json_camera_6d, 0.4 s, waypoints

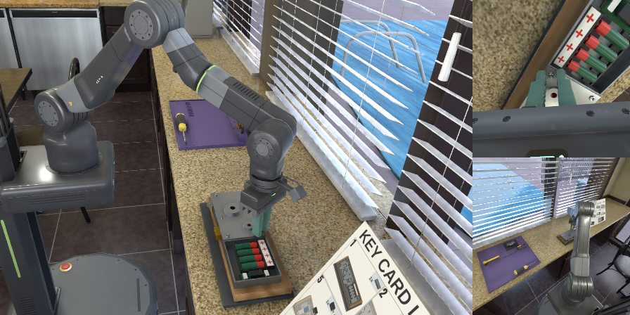R 55 162 923, -5 86 51, -64 36 -68, 14. Base. Camera 1544, 5 -86 -51
{"arm": {"position": [0.055, 0.162, 0.923], "rotation": [0.764, 0.361, -0.536, -0.644, 0.360, -0.676], "gripper": 0.014}, "base": [0.000, 0.000, 0.000]}

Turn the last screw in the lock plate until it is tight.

{"arm": {"position": [0.055, 0.162, 0.924], "rotation": [0.763, 0.362, -0.536, -0.645, 0.359, -0.675], "gripper": 0.000}, "base": [0.000, 0.000, 0.000]}
